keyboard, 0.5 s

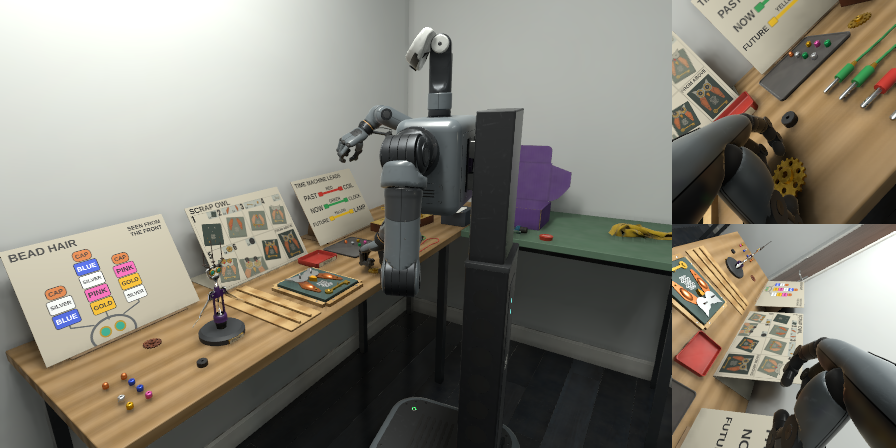R 31 222 1652, -33 91 27, -77 -9 -64, 14, tips 18 25 107, 26 68 109, 6 43 75, -13 40 66. L 112 574 1375, -2 100 2, 66 3 -75, 29, tips 17 -16 108, 27 -78 109, 6 -43 75, -13 -40 67. Base. Camera 1378, -1 28 96, 100 4 0

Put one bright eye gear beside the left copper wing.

L> f5
